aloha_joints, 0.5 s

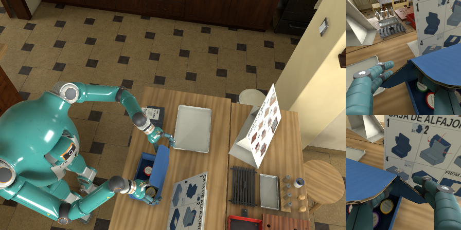R joints 56 10 -23 90 18 -79 101, 620 18 979, 68 33 -66, 51 -86 10, 40, tips 0 -28 145, 12 28 146, -12 30 147. L joints 39 48 -18 113 34 -78 117, 578 261 979, 74 -8 -66, -19 -98 -10, 40, tips 0 29 145, 12 -28 147, -12 -29 147. Torso joints 484. Base. Camera 792 -366 2356, -17 51 -84, 92 39 5
[0.679, 0.838, -0.309, 1.974, 0.588, -1.357, 2.047, 0.32, 0.000, 0.029, 0.145, 0.012, -0.028, 0.147, -0.012, -0.029, 0.147, 0.973, 0.172, -0.402, 1.577, 0.322, -1.377, 1.755, 0.32, 0.000, -0.028, 0.145, 0.012, 0.028, 0.146, -0.012, 0.030, 0.147, 0.484, 0.000, 0.000, 0.000]

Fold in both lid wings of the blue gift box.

[0.704, 0.696, -0.358, 2.007, 0.322, -1.555, 2.389, 0.31, 0.000, 0.029, 0.145, 0.012, -0.028, 0.147, -0.012, -0.025, 0.146, 0.945, 0.035, -0.421, 1.577, 0.024, -1.467, 2.095, 0.30, 0.000, -0.028, 0.146, 0.012, 0.028, 0.146, -0.012, 0.025, 0.146, 0.483, 0.000, 0.000, 0.000]
